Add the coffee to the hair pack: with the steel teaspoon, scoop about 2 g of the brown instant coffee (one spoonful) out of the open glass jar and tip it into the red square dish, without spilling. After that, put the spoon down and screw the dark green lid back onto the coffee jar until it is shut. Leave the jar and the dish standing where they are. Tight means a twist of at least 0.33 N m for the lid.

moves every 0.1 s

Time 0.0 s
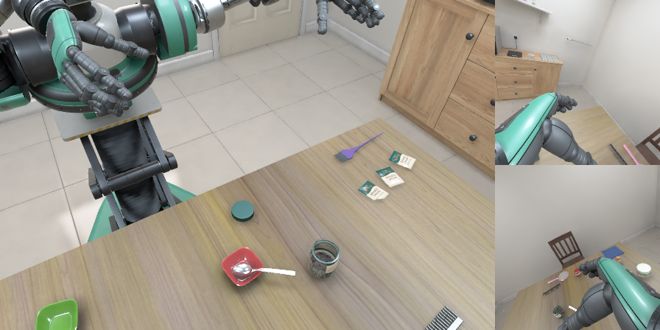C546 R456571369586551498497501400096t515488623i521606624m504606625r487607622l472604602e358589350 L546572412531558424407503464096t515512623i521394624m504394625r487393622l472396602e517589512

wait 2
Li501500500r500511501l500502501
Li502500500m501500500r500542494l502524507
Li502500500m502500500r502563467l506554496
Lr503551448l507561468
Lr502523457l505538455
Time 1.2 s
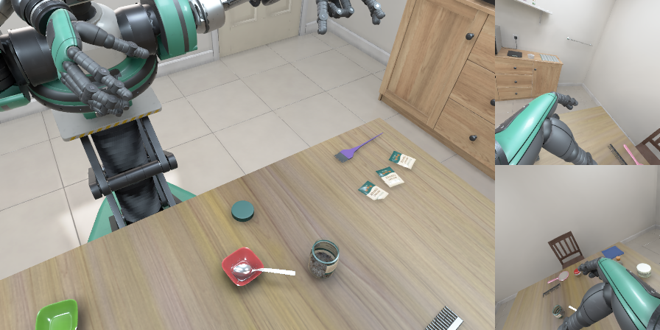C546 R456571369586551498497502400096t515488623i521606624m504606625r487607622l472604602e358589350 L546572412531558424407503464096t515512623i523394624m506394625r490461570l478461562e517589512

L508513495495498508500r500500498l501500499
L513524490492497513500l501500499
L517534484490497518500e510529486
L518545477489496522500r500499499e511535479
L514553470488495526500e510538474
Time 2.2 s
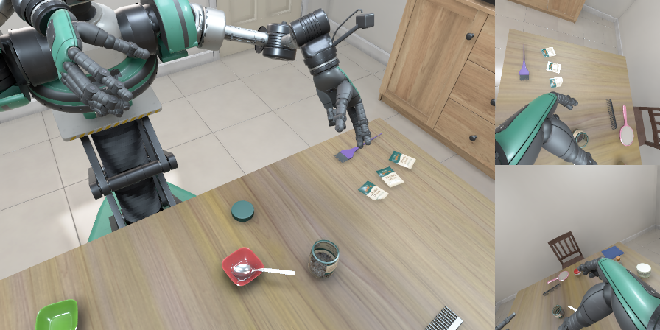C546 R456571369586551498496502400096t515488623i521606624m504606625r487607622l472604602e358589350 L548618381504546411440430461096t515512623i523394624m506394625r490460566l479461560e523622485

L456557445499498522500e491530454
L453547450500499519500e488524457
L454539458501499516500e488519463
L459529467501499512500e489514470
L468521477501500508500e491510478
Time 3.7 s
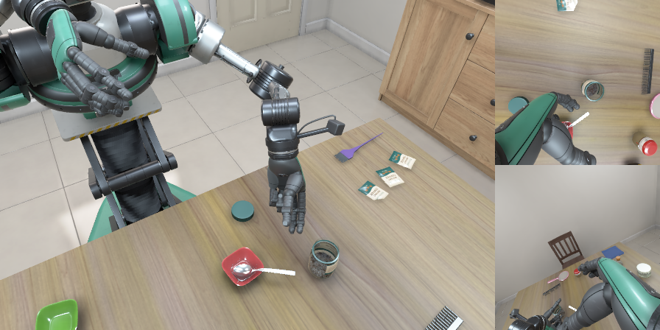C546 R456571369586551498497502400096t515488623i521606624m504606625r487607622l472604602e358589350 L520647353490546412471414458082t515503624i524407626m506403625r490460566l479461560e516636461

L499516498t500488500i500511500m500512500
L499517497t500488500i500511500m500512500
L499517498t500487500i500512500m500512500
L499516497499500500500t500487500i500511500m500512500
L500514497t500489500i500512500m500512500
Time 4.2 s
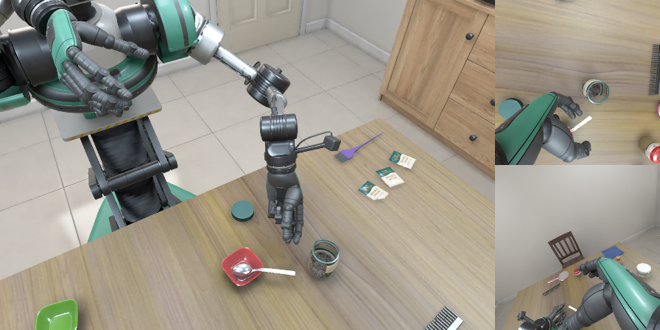C546 R456571369586551498497502400096t515488623i521606624m504606625r487607622l472604602e358589350 L520655352489545411471414459044t515483624i524425626m506422625r490460566l479461560e514639462

L500514497t500491500i500506500m500511500
L499513498t500498500i500505500m500505500
L499513498t500497500m500504500
L500513498t500498499i500503499m500502499
L500514497t501487497i499507498m500507498r500500498l500500498
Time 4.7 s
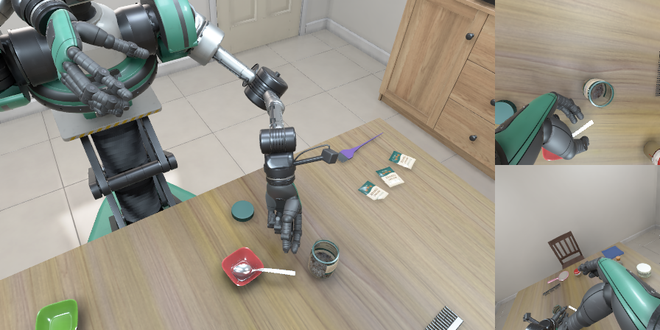C546 R456571369586551498497502400096t515488623i521606624m504606625r487607622l472604602e358589350 L520662350490545411471413459029t515476624i524433625m506432625r490460566l479461560e513642462

L499512497t500499500i500501500m500501500r500500499l500501500
L499509498t500492498i499503499m500504499r500500498l500500499
L500506499t499504501i500496501m501497501r500500501l500500501
L500504499
Lm500497501
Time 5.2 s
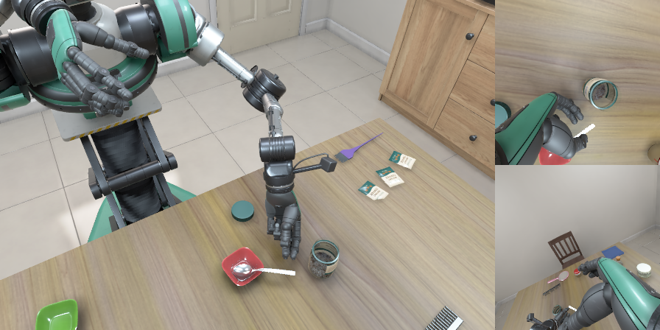C546 R456571369586551498497502400096t515488623i521606624m504606625r487607622l472604602e358589350 L520666349489545411471413459026t515473624i523432625m507432625r490460566l479461559e511643462

hold
hold
L499502497
L498505492
L497509487e497499488
L497510484
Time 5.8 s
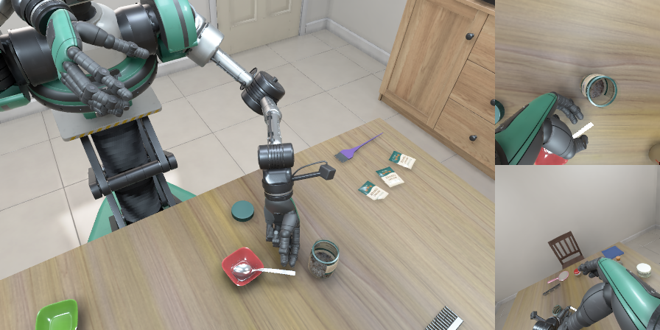C546 R456571369586551498497502400096t515488623i521606624m504606625r487607622l472604602e358589350 L519669346490545411471413459027t515474624i523432625m506432625r490460566l478461559e510644459

L498509486
L498507491
L499504496
hold
hold
L500499500t500498500i500503500m500502500
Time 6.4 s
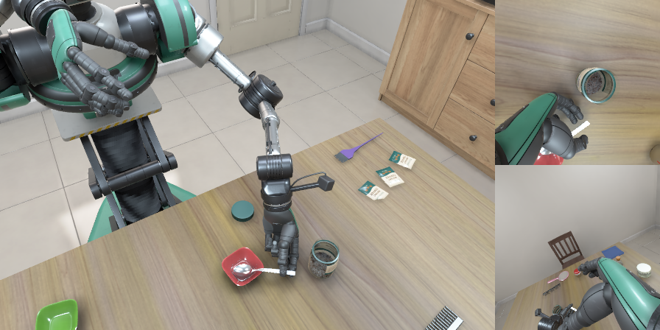C546 R456571369586551498497502400096t515488623i521606624m504606625r487607622l472604602e358589350 L518672342490545411471413459027t515474624i523432625m506432625r490460566l478461559e509644456

Lt500496500i500505500m500505500
hold
Lt500497500i500505500m500505500
Lt500497500i500505500m500505500
Li500505500m500505500
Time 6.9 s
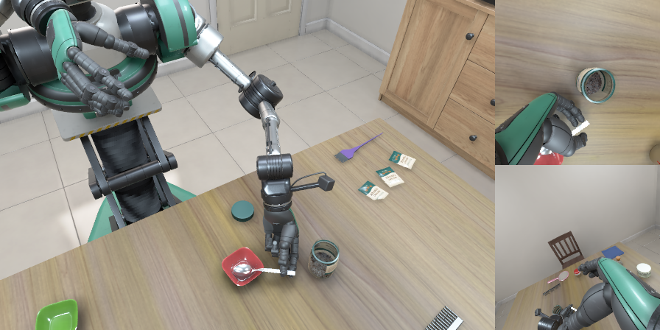C546 R456571369586551498497502400096t515488623i521606624m504606625r487607622l472604602e358589350 L518672342490545411471413459016t515470624i523439625m506439625r490460566l478461559e509644456

Lt500497500i500505500m500505500
Lt500497500i500505500m500505500
Lt500497500i500505500m500505500
Lt500497501i500506500m500505500
Lt500497501m500505500
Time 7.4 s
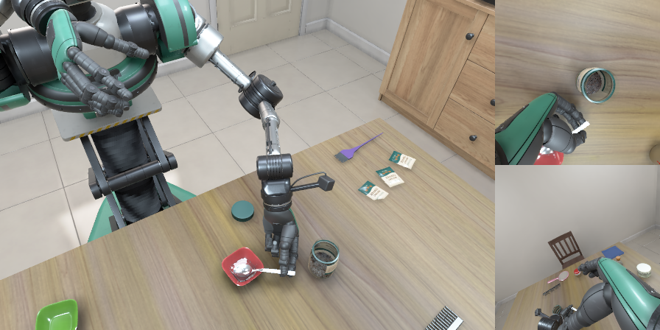C546 R456571369586551498497502400096t515488623i521606624m504606625r487607622l472604602e358589350 L518672342490545411471413459004t515466624i524446626m506446625r490460566l478461559e509644456

Lt500496500
Lt500494500
Lt501492497i499505498m500503498
Lt502478491i497512495m499510494r500500497l500500498
Lt504466482i495518491m498516490l501500497
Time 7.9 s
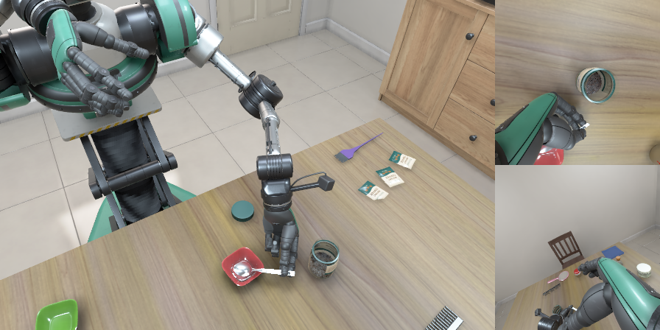C546 R456571369586551498497502400096t515488623i521606624m504606625r487607622l472604602e358589350 L518672342490545411471413459000t515462625i524449626m506450625r490460566l478461559e509644456

Lt505463480i494519490m498517489r500500497
Li494519490r500500497l501499497
L500499500r500500497
L500495500r500500497l500500498
L500489500r500500497l500500498
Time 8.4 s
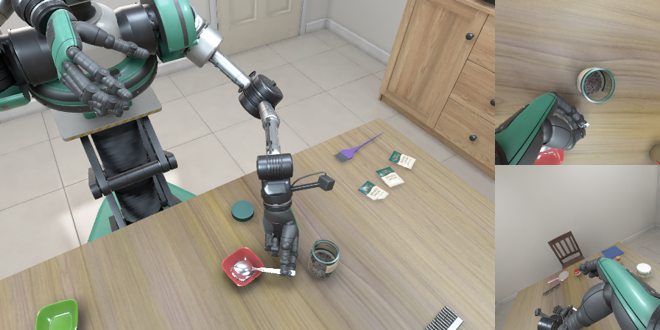C546 R456571369586551498497502400096t515488623i521606624m504606625r487607622l472604602e358589350 L518671342490545411471413459000t515461624i524451625m507450624r490460561l479460555e509644456

L502480501500500499500
L504472502499499498500r500499497l500499498
L508463504497498496500
L513458505495497495500
L521458508493495492500r500499499l500499499e504497505
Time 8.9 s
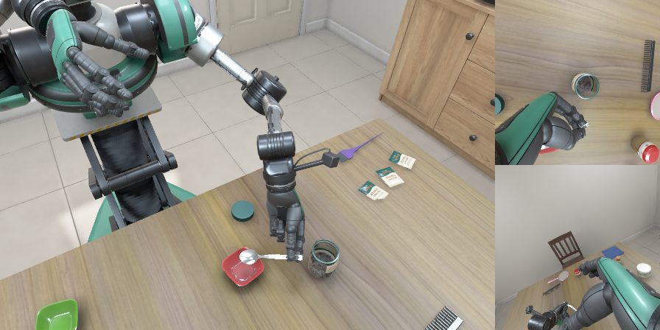C546 R456571369586551498497502400096t515488623i521606624m504606625r487607622l472604602e358589350 L521658343493543410468414461000t515461624i524451625m507450625r490459557l478459552e512640456

L528462510492494490500e497508505
L536469513491493489500e491516506
L542475514490493489500r499499499e488519506
L547482514490493488500e487519507
L548488514490492488500e492513510
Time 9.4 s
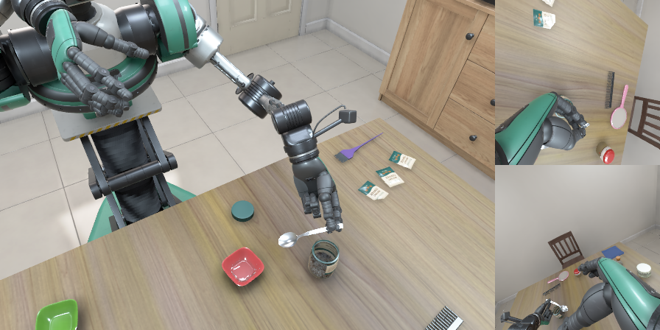C546 R456571369586551498497502400096t515488623i521606624m504606625r487607622l472604602e358589350 L541640349511527404455415471000t515461624i524451625m507450625r490458556l478458551e508647459

L545492513491493489500
L539495511493494491500
L529498508495496494500
L519499505496497496500
L509499503
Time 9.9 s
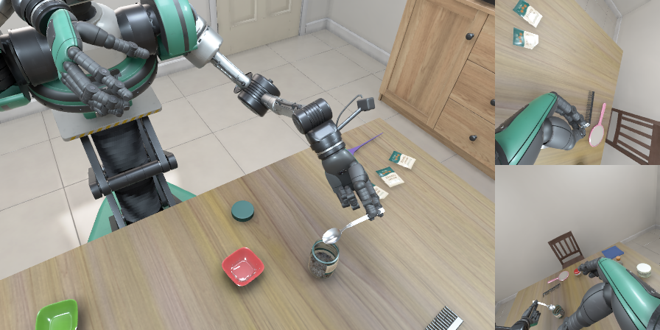C546 R456571369586551498497502400096t515488623i521606624m504606625r487607622l472604602e358589350 L559637354522513403446419477000t515461624i524451625m507450625r490458556l478458551e508648464

hold
L500499500
hold
hold
L496498499501500496500
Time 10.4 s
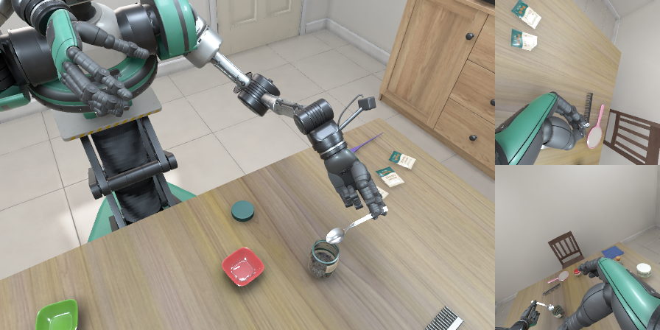C546 R456571369586551498497502400096t515488623i521606624m504606625r487607622l472604602e358589350 L560637354523512403446419477000t515461624i524451625m507450625r490458556l478458551e508648464

L493496499501500492500e495505499
L489493498501499487500e490510497
L486491497502499483500e486514495
L484490497502499481500e484515495
L484490497502498481500e483514495
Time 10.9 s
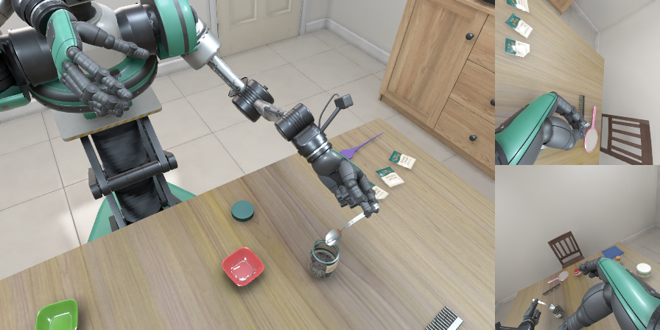C546 R456571369586551498497502400096t515488623i521606624m504606625r487607622l472604602e358589350 L555633353526509404429435474000t515461624i524451625m507450625r490458556l478458551e503653463

L485491497502498481500e483513496
L485493497502499480500e487510500
L484499497503499480500e492508505
L484505497503500481500e493507508
L486515498503500483500e487512508
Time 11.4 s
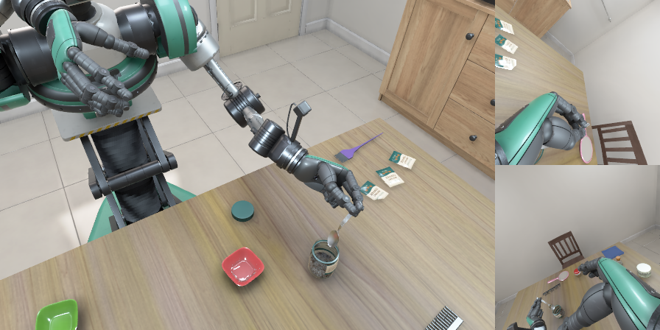C546 R456571369586551498497502400096t515488623i521606624m504606625r487607622l472604602e358589350 L547631352531504405412464470000t515461624i524451625m507450624r490458556l478458551e497658464

L487523498502500486500e479516506
L491531499501500491500t506464480r500499500e471520504
L495534499500500495500e467519502
L499532500e470515500
L501525501500500502500e481509500
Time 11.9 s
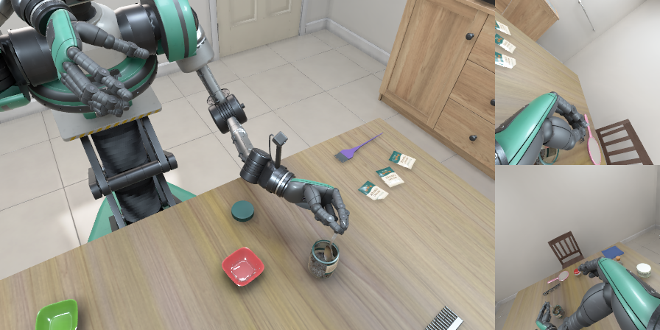C546 R456571369586551498497502400096t515488623i521606624m504606625r487607622l472604602e358589350 L544646351531501405407478470000t515461624i524451625m507450625r490457556l478458551e484667465

L504516502499500507500
L506511502498500513500
L508506502497499517500
L507505501496499519500
L505506501496500519500e504497495
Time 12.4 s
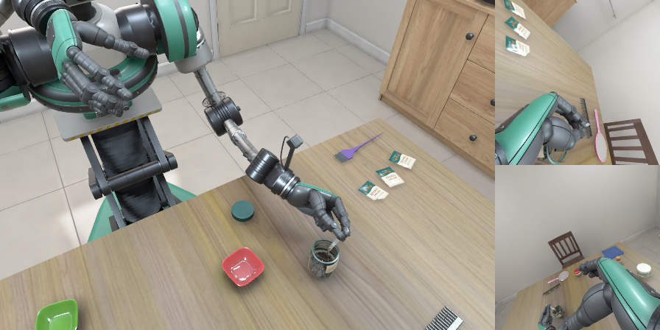C546 R456571369586551498497502400096t515488623i521606624m504606625r487607622l472604602e358589350 L547652351531504405415456471000t515461624i524451625m507450625r490457556l478458551e482667464

L503506501497500518500
L504503501498500516500
L504500501498500514500
L507495502498500513500
L510491502497500514500
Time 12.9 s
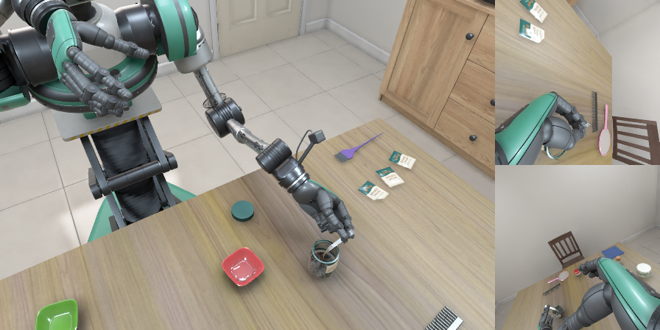C546 R456571369586551498497502400096t515488623i521606624m504606625r487607622l472604602e358589350 L549653352529508405430433473000t515461624i524451625m507450625r490457556l478458551e483666461

L513491502497500516500
L514494502497500518500e513490490
L515497503497500519500
L516499503497500519500
L516501503497500519500
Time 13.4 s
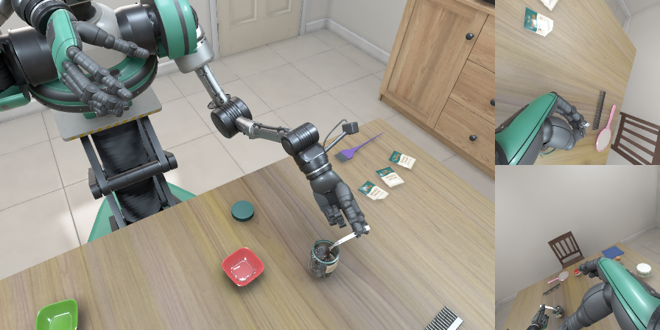C546 R456571369586551498497502400096t515488623i521606624m504606625r487607622l472604602e358589350 L556651353526511404454414478000t515461624i524451625m507450625r490457556l478458551e488661455

L516502503497500519500
L513504503497500519500
L510507503497500519500
L508508502496500519500
L507509501497500519500
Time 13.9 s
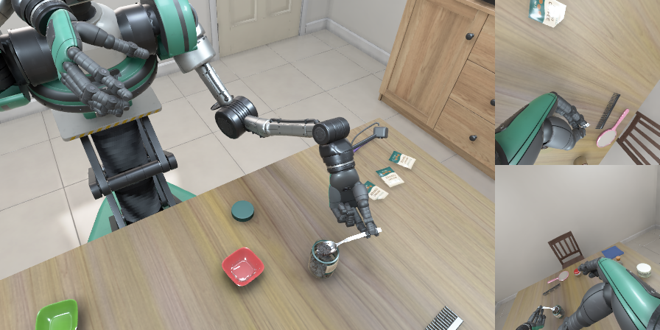C546 R456571369586551498497502400096t515488623i521606624m504606625r487607622l472604602e358589350 L562653354522514403482403482000t515461624i524451625m507450625r490457556l478458551e492657450

L505509501497500519500
L504507501497500518500
L504504501497500515500
L503501501498500511500
L502500501499500506500
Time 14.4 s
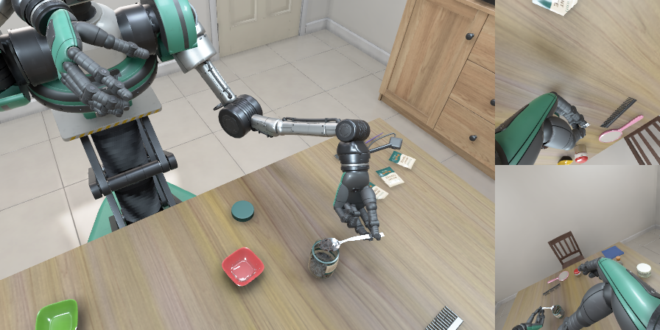C546 R456571369586551498497502400096t515488623i521606624m504606625r487607622l472604602e358589350 L565657355517514402514402488000t515461624i524451625m507450625r490457556l478458551e495652445

hold
L500499500
hold
hold
hold
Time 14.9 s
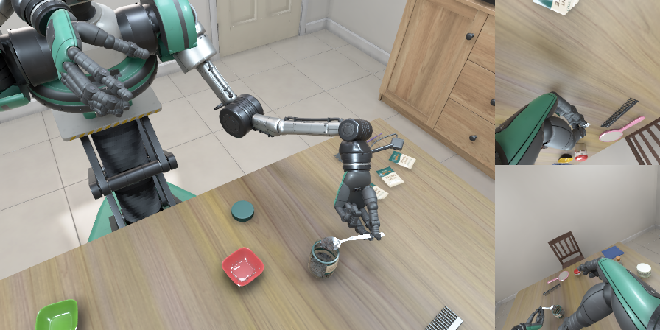C546 R456571369586551498497502400096t515488623i521606624m504606625r487607622l472604602e358589350 L565657355517514402515402488000t515461624i524451625m507450625r490457556l478458551e495652445

L498498500
L496497501
L491495503
L487494505500499500500
L480492506e491512508
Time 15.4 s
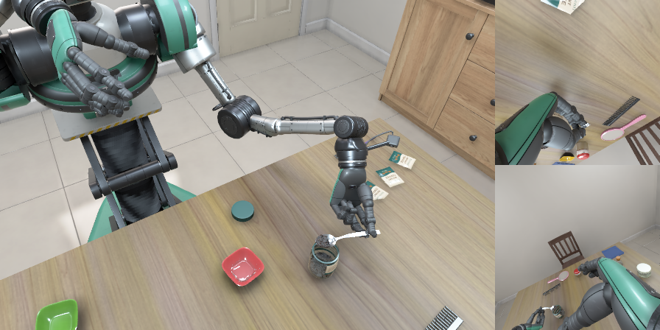C546 R456571369586551498497502400096t515488623i521606624m504606625r487607622l472604602e358589350 L562655356517514403515402488000t515461624i524451625m507450625r490457556l478458551e494654446

L475491508500499500500
L470491509500498500500
L466492509500498500500
L463496508500498500500
L461499507500498499500
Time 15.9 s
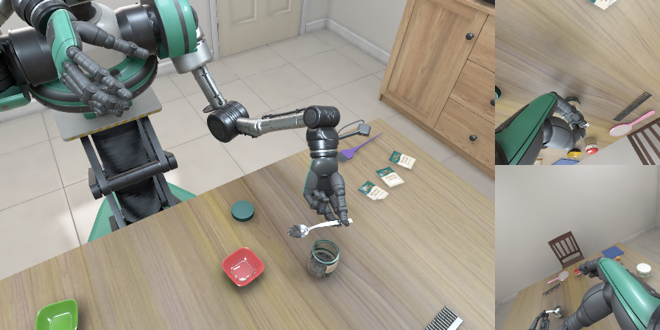C546 R456571369586551498497502400096t515488623i521606624m504606625r487607622l472604602e358589350 L546651360521514403516402489000t515461624i524451625m507450625r490457556l478458551e485662451

L462500503500498499500
L465501500500498500500
L468506495500498500500t507464480i493519490
L471512493e482508507
L476514491501499499500
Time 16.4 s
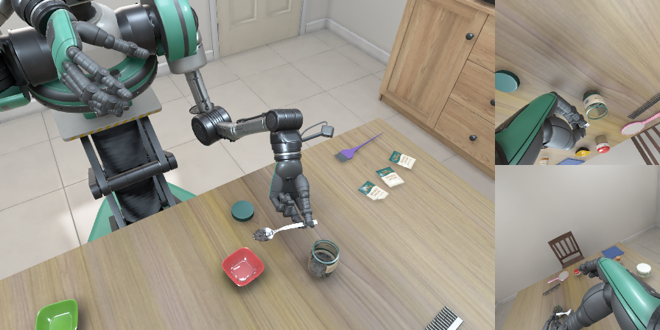C546 R456571369586551498497502400096t515488623i521606624m504606625r487607622l472604602e358589350 L529654360524514404515402489000t516461624i524451625m507450625r490457556l478458551e473668454

L481514492503499497500
L486512493505499494500
L490511495508499492500
L496504498511499490500
L499496500513498488500
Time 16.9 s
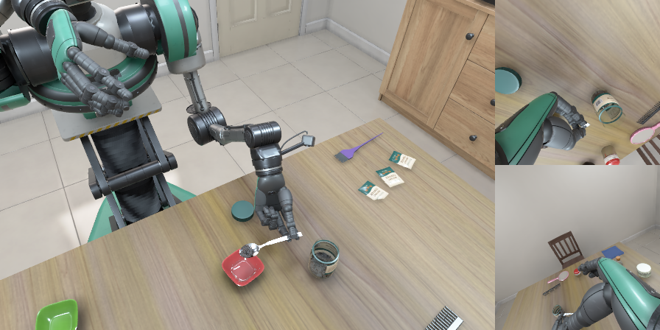C546 R456571369586551498497502400096t515488623i521606624m504606625r487607622l472604602e358589350 L523660357528522407505402479000t516461624i524451625m507450625r490457556l478458551e470669455

L500490500514498487500
L499488499514497487500
L498487499514496488500
L497486499515495488500e514488484
L495486498515495488500e514487483
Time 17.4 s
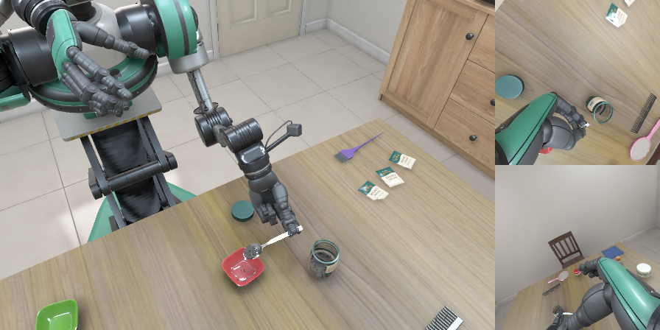C546 R456571369586551498497502400096t515488623i521606624m504606625r487607622l472604602e358589350 L522655357540537416486412455000t516461624i524451625m507450625r490457556l478458551e477664448

L494486497514495488500
L493487497514494489500
L492487497514493489500
L491488496514492488500e495487476
L490488496513492488500e481490474
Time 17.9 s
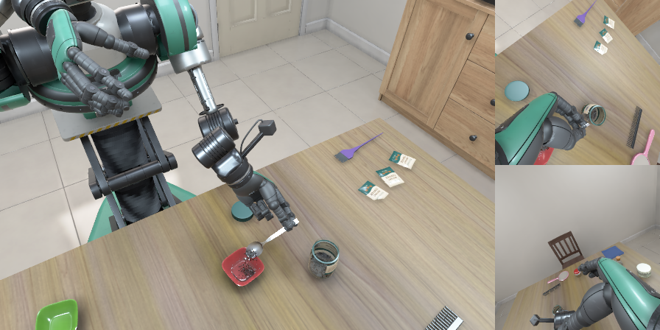C546 R456571369586551498497502400096t515488623i521606624m504606625r487607622l472604602e358589350 L519649356558545432476430433000t516461624i524451625m507450625r490457556l478458551e479657438

L489489496512492489500e468493474
L489490496511492490500e465493476
L491491496509494492500e473493482
L494491497506497494500e484494489
R500499501 L497489498501501496500e497497497
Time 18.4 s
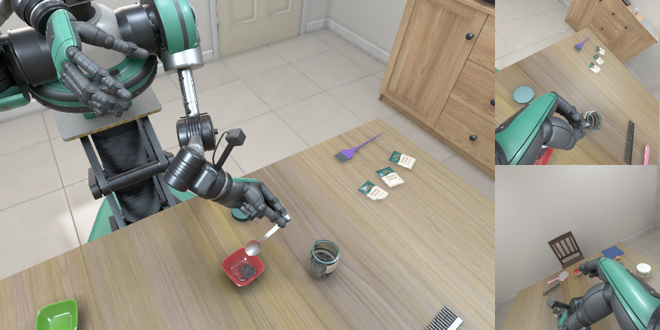C546 R456571369586551498497502400096t515488623i521606624m504606625r487607622l472604602e358589350 L515644354572546448474447419000t516461624i524451625m507450625r490457556l478458551e466654428

L500485498496505498500e508500502
L507482498492509499500e518503508
L516481498490513499500e525504513
L528482499489515499500e526505518
L538484501489516499500e524507520
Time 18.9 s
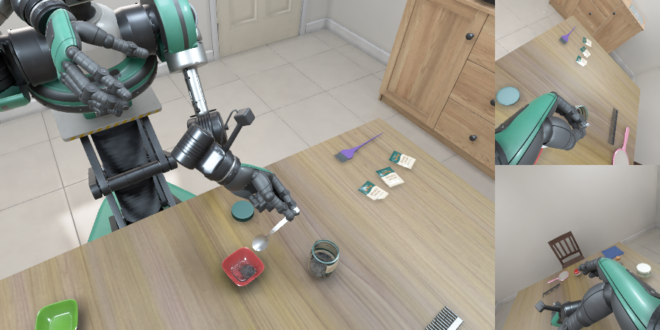C546 R456571369586551498497502400096t515488623i521606624m504606625r487607622l472604602e358589350 L521635353563536431460439432000t516461624i524451625m507450625r490457556l478458551e475655433

L545488503489516499500e522508523
L549491503489516498500e522508525
L552495503488516498500e521506527
L551499503489516498500e520505527
L546502504490514498500
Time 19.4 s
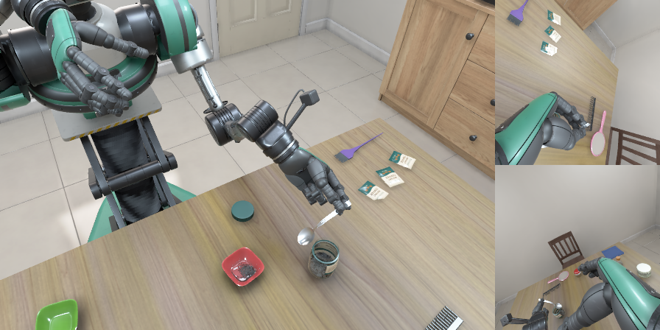C546 R456571369586551498497502400096t515488623i521606624m504606625r487607622l472604602e358589350 L544630353541519411442430459000t516461624i524451625m507450625r490457556l478458551e486658444

L539503503491512498500
L528503502494509499500
L518502502496506499500e503501505
L509501501e499502501
L503501500499501500500e498501499
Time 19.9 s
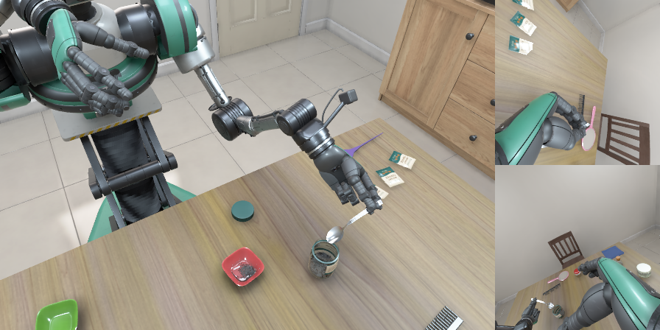C546 R456571369586551498497502400096t515488623i521606624m504606625r487607622l472604602e358589350 L557631353528509404436428474000t516461624i524451625m507450625r490457556l478458551e489659450

hold
hold
L497500500501500496500
L494499500502500492500
L489497499502500487500
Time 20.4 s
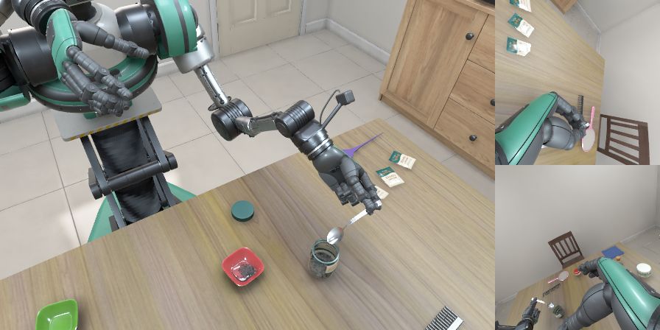C546 R456571369586551498497502400096t515488623i521606624m504606625r487607622l472604602e358589350 L556631353528509404433430474000t516461624i524451625m507450625r490457556l478458551e489659450

L486496498503500483500
L484497497503500481500
L484500497503500481500
L484504497503500481500e496508515
L485508497503500481500
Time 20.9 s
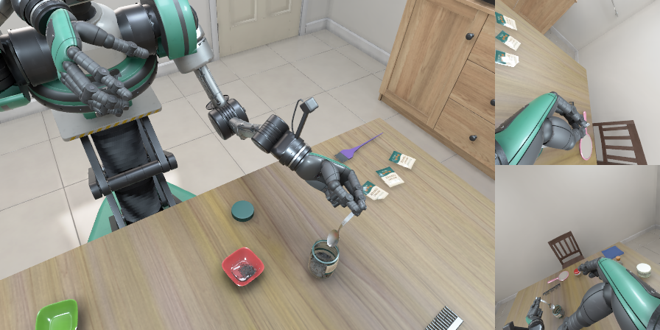C546 R456571369586551498497502400096t515488623i521606624m504606625r487607622l472604602e358589350 L548630352531504405414458470000t516461624i524451625m507450625r490457556l478458551e486663456

L486517498503501484500
L489526498502501487500
L494532496501500492500
L498533494500500496500e491505505
L500529495500500500500e495502503
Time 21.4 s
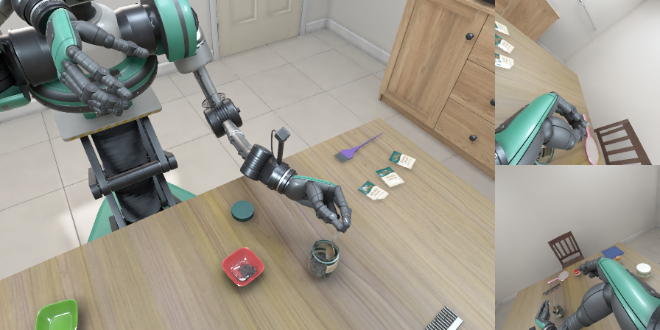C546 R456571369586551498497502400096t515488623i521606624m504606625r487607622l472604602e358589350 L544643350531501405408476470000t516461624i524451625m507450625r490457556l478458551e481667462

L502523498500500503500
L504514500498500508500
L507509501497500514500
L508506501497499517500
L508505502497499518500
